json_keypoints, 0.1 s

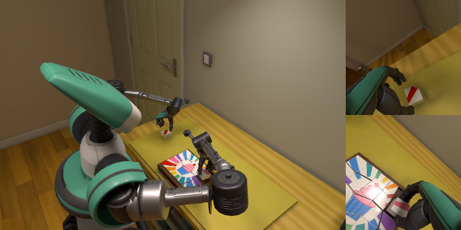R 435 -20 99, -27 -3 -96, 94 20 -27, 35, tips 15 22 124, 24 72 125, 7 73 125, -9 41 60, -21 40 54. L 432 393 78, 0 -2 -100, 35 -94 2, 57, tips 15 -11 124, 24 -83 125, 7 -83 125, -10 -41 66, -21 -39 59. Base. Camera -35 -703 947, 35 76 -55, 90 -43 -2
{"right": {"points": [467.4, -17.0, 214.3, 409.5, -25.9, 106.1, 461.2, -14.7, 91.4], "thumb": [15.4, 22.4, 124.3], "index": [24.1, 71.8, 124.8], "middle": [6.8, 72.8, 125.3], "ring": [-9.5, 40.9, 60.1], "little": [-21.3, 40.3, 54.5]}, "left": {"points": [432.0, 395.0, 198.0, 445.3, 356.2, 78.8, 418.6, 428.9, 77.3], "thumb": [14.9, -10.7, 124.3], "index": [23.9, -83.4, 125.0], "middle": [6.5, -82.9, 125.2], "ring": [-9.7, -40.6, 66.1], "little": [-21.1, -38.9, 59.4]}, "base": [0.0, 0.0, 0.000]}

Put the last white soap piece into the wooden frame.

{"right": {"points": [466.9, -17.5, 214.3, 415.6, -24.0, 104.2, 453.6, -16.5, 93.4], "thumb": [15.9, 27.4, 123.5], "index": [23.9, 69.3, 124.3], "middle": [6.7, 70.3, 124.8], "ring": [-9.5, 41.1, 59.9], "little": [-21.0, 40.2, 54.4]}, "left": {"points": [431.6, 396.2, 196.7, 445.8, 358.3, 77.1, 417.8, 431.2, 76.2], "thumb": [15.0, -9.8, 124.3], "index": [23.9, -83.5, 125.0], "middle": [6.5, -83.1, 125.2], "little": [-20.9, -38.9, 59.5]}, "base": [0.0, 0.1, 0.000]}
